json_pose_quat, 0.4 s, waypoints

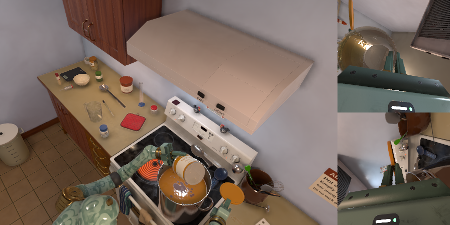R 579 -277 360, 95 19 -26, -26 -5 -97, 8. L 564 5 455, 32 -84 43, 16 50 85, 7. Base. Camera 7 -360 1375, 54 48 -69, 71 -70 7
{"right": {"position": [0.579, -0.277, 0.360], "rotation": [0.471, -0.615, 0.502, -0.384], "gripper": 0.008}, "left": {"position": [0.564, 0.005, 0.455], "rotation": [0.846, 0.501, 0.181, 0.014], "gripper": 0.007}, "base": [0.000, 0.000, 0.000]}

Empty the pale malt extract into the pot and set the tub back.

{"right": {"gripper": 0.000}, "left": {"position": [0.564, -0.003, 0.453], "rotation": [0.830, 0.531, 0.169, 0.024], "gripper": 0.000}}
